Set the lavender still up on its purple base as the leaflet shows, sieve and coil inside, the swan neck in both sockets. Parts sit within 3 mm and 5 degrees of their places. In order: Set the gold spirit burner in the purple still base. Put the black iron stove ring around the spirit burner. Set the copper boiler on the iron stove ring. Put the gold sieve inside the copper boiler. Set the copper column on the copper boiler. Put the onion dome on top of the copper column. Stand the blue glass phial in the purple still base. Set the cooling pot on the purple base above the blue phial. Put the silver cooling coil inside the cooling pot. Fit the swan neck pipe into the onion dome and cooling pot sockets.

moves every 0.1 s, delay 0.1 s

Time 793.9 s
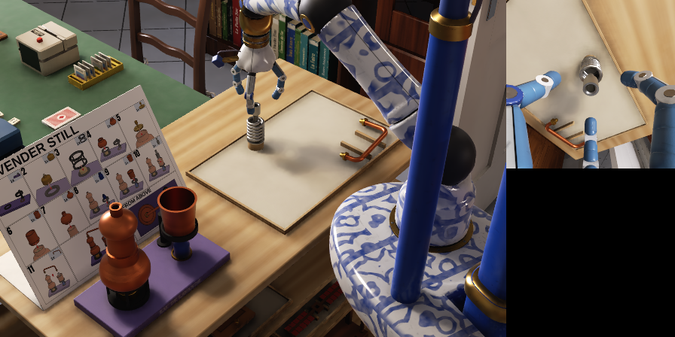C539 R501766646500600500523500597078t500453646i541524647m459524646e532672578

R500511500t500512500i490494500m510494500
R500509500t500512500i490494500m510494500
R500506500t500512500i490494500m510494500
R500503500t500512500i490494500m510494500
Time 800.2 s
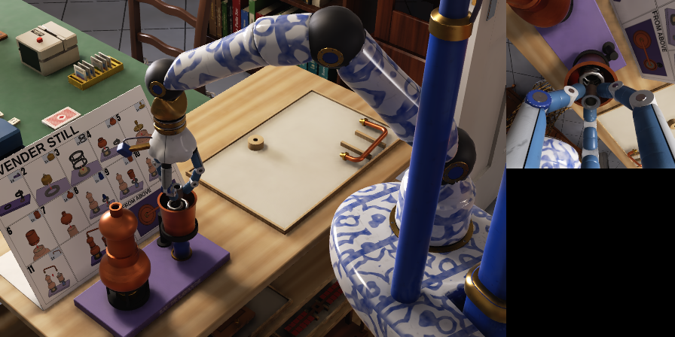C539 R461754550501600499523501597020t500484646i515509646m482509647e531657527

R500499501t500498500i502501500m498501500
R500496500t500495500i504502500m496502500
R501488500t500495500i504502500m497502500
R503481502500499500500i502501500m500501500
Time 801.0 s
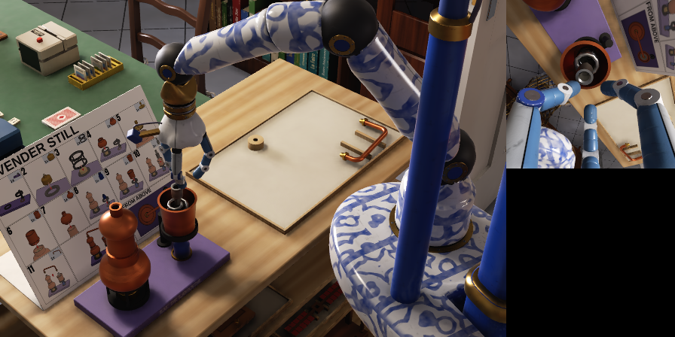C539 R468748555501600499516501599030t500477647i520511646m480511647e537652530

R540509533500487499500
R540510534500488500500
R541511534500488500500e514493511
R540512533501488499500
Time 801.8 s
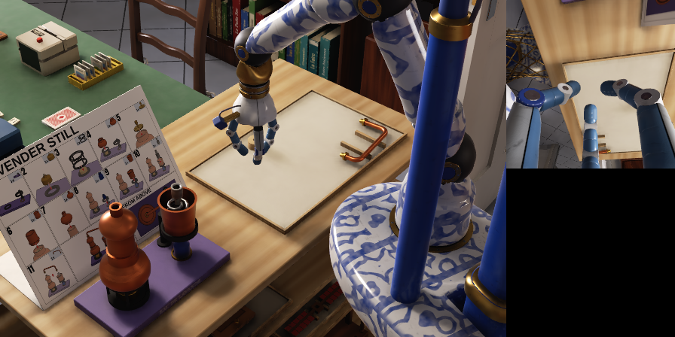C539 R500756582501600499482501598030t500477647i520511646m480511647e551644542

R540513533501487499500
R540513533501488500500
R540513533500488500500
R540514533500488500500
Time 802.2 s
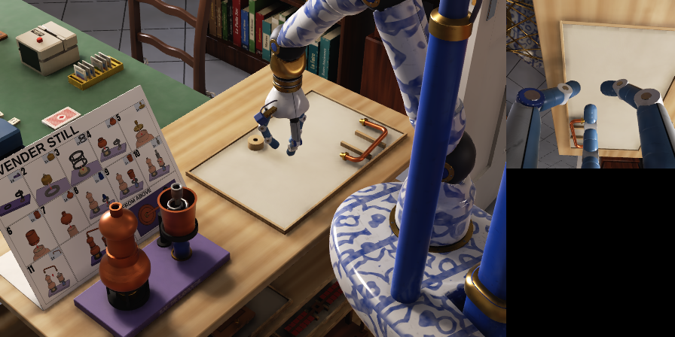C539 R517762596501600500463501593030t500477647i520511646m480511647e553644550

R540514533501488500500
R540514533501487500500
R540514532501487500500
R539514532501488500500
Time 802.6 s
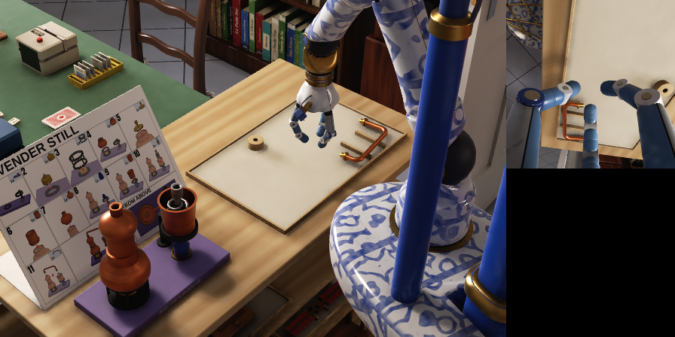C539 R534768610500600500447500585030t500477647i520511646m480511647e555647560

R539515533501488499500
R540515533501488499500
R539516532500488500500e510514531
R539516532500488500500
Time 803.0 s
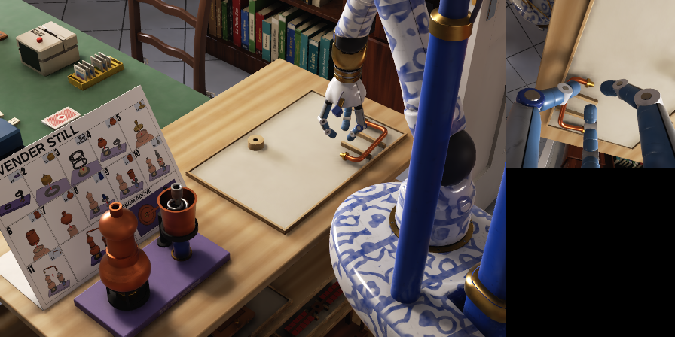C539 R553776626500600500431500572030t500477647i520511646m480511647e559651573

R537518531501488500500
R534518527501490500500
R524518519501493500500
R514516511501496500500
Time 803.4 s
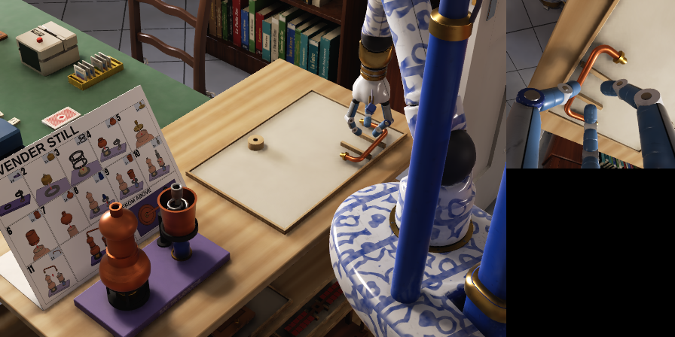C539 R567782638500600499421500561030t500477647i520511646m480511647e565658587

R506510505501498500500
hold
hold
hold
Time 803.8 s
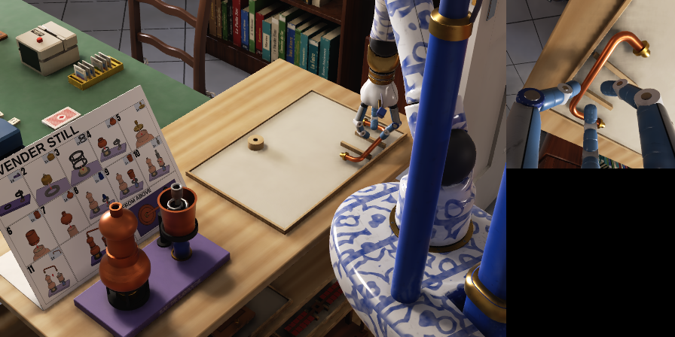C539 R573788642500600500417500556030t500477647i520511646m480511647e567662591

Rt500505500i496498500m505498500
hold
Rt500505500i496498500m504498500
Rt500503499i496498499m504497498
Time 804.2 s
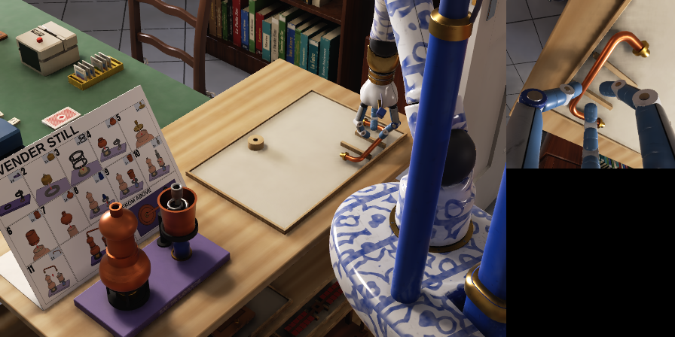C539 R573788642500600500417500556024t500480647i517510646m483510647e567661591

Rt500508496i490494495m510494494
Rt500500501i500500501m500499500
Rt500498502m497501502
Rt500496502m495503503
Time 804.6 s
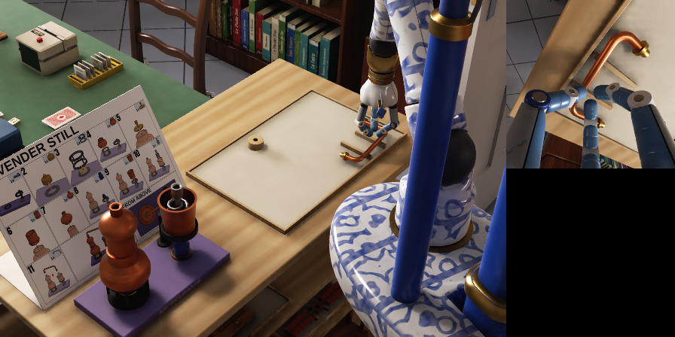C539 R573788642500600500417500556009t500486645i511506644m490506643e567661591

hold
Ri501500500
hold
R499503498
R498509496500501500500
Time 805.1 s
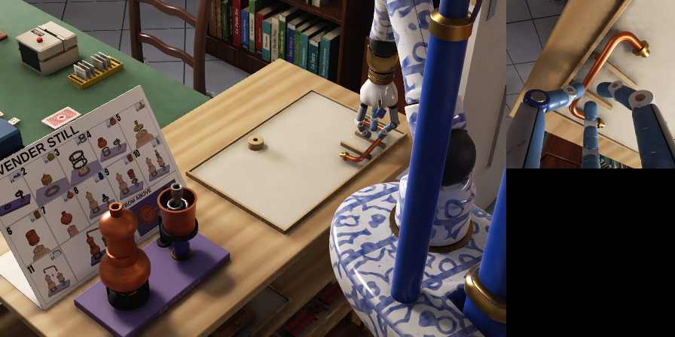C539 R573788642500600500417500556019t500482647i515509647m485509646e567661591

R498513496
R499514498500501500500
R500513499
R500513500
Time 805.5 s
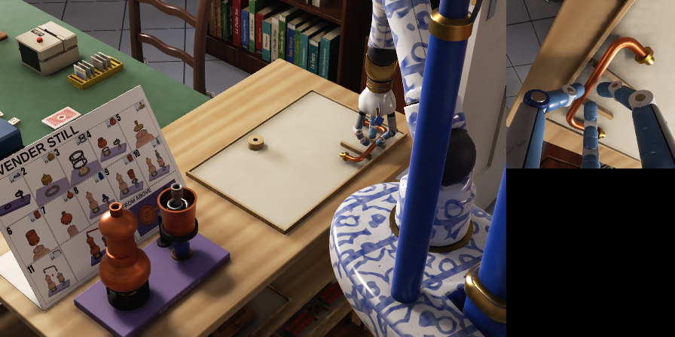C539 R572793641500600500418500557019t500482647i515509647m485509646e567664593

R499511501
R497509501
R497506502
hold
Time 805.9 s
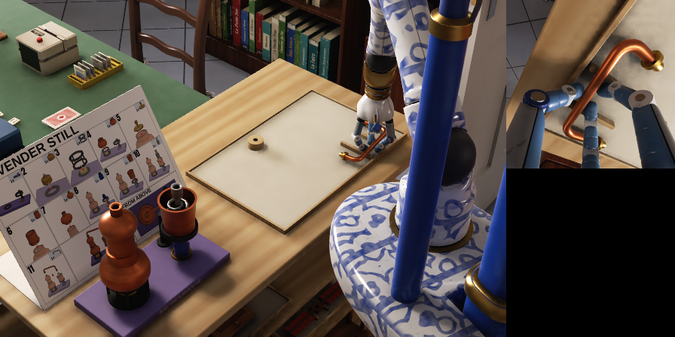C539 R571798641500600500418500557018t500482647i514508646m485509646e566667596

R500501500
Ri502502501
hold
Rt500501500i501501501
Rt500507497i493496496m508495496
Rt500515493i483490490m518489490
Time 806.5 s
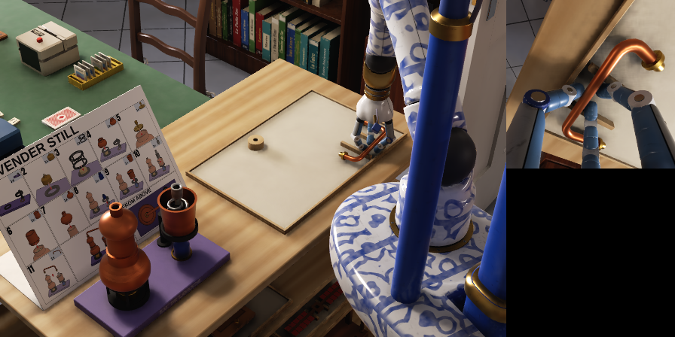C539 R571798641500600500418500557017t500483647i513508646m485509646e566667597

Rt500521488i475485482m526485482
R500500500t500512494i486491491m514492491
Rt500506498i492496496m508496496
R499495501500501500500t500504499i493497497m507497497
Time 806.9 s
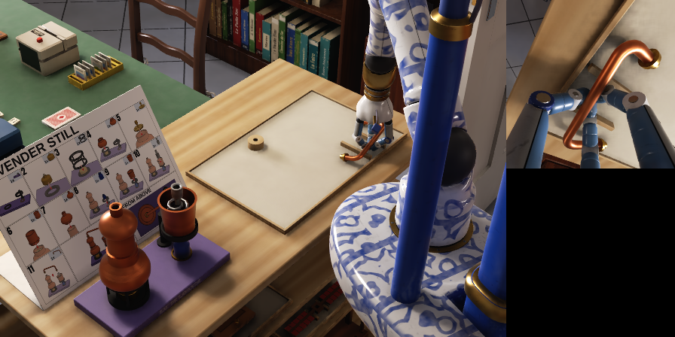C539 R571798641500600500418500557000t500492643i505502642m494502642e566667597

R496486501500503500500t500495502i504503503m496503503
R491480503t500499500i499500500m501501500
R486478505500500500500t500501499i498499499m503499499
R483481508500497500500t500502500i497499499m503499499
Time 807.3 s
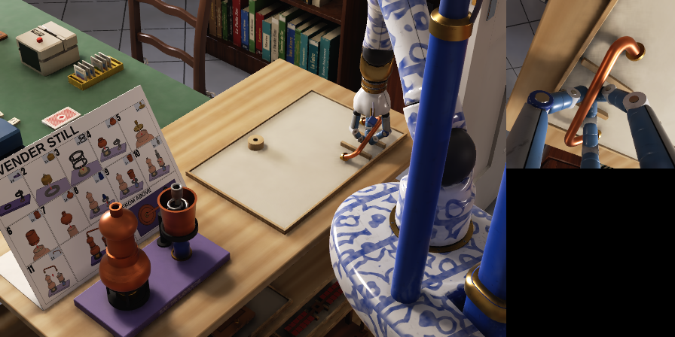C539 R569793642500600500420500560003t500489644i507504644m492504644e565665594

R479485509500495500500
R478491509500493500500
R479497509499493500500i500501500m500501500
R486501509500495500500t500499501i500500501m500501501
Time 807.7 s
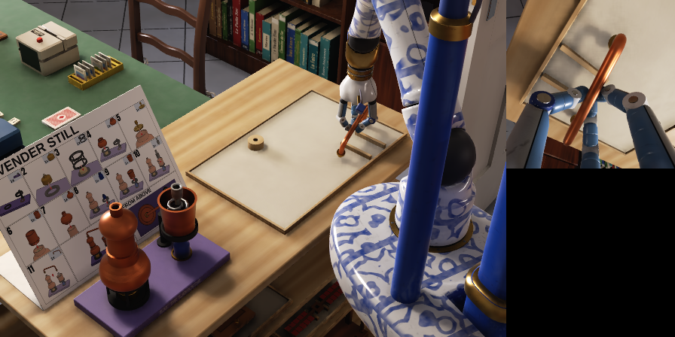C539 R560787646500600500415500553001t500490645i507504644m493503644e561663591

R496501509500497500500i501501501m499501501
R502499507t500498501
Ri501500501m499500501
Ri501500501
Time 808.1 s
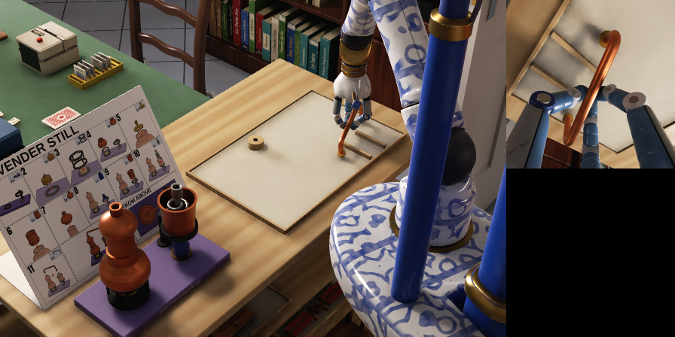C539 R558787649500600500413500550004t500488646i508505645m492505645e560666593

R500500500t500499500i503501501m497502501
hold
hold
Rt500499501i502502501m498501501
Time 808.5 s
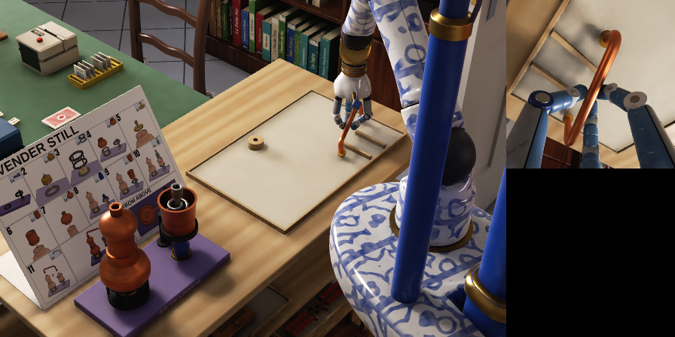C539 R558787649500600500413500550008t500487646i510506646m490506646e560666593

R500500501
R501500503i501501500e496502500
Re496502500
hold
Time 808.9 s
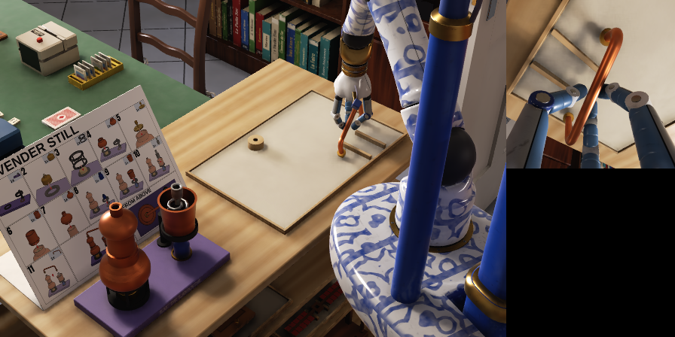C539 R558787650500600500413500550011t500486647i512507647m488507647e560666593

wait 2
R500500501
hold
R501500501
hold
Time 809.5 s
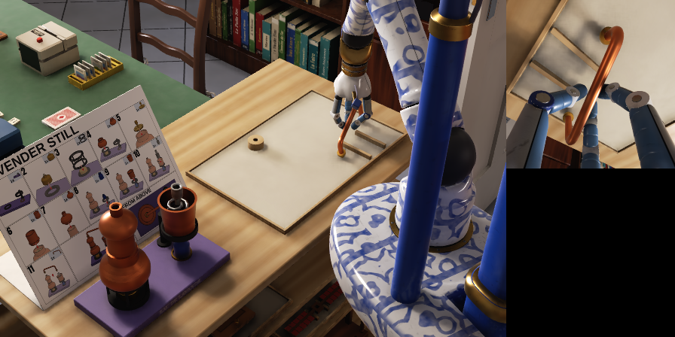C539 R558787650500600500413500550011t500486647i512507646m488507647e559666593

hold
R500498500
R500492500
R500485500
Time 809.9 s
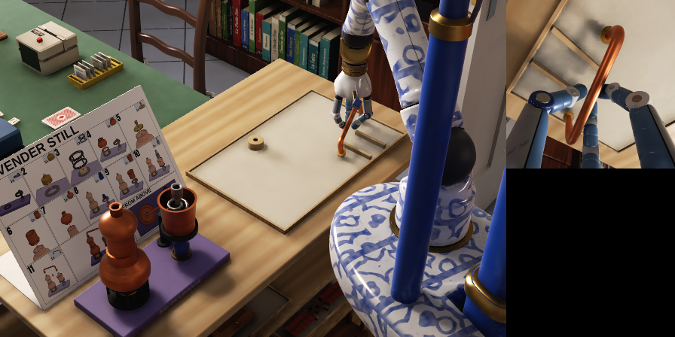C539 R558787650500600500413500550011t500486647i512507646m488507647e559666593

R500481499
R499480499
R498479499t500500499
R496479496
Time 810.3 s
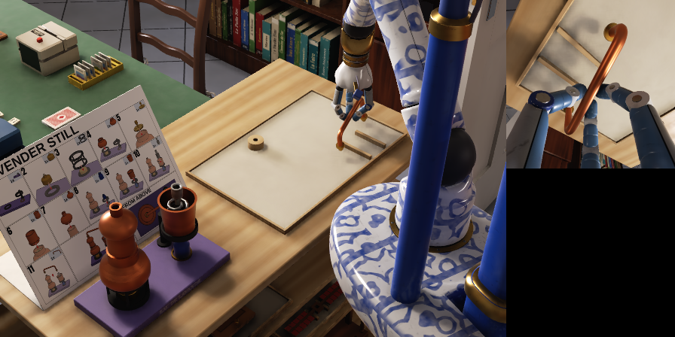C539 R558780650500600500413500550012t500486647i512507646m488507647e560663590

R488478487499501500500
R479476478499501501500
R471476470498501501500
R467477466498502501500
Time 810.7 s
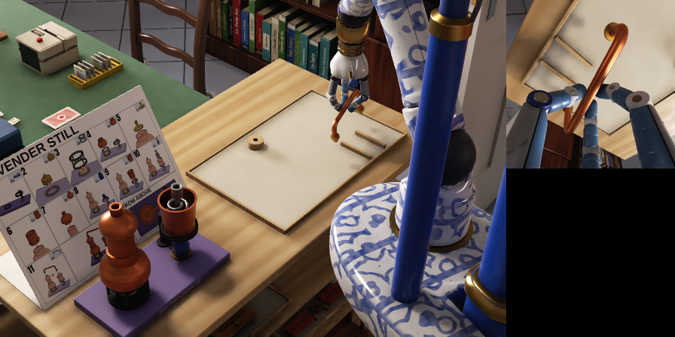C539 R553771645499600500414500550012t500485646i512507646m488507647e560656582

R465478465498502501500t500501500
R465479464497502501500
R465480463497502501500
R464480464
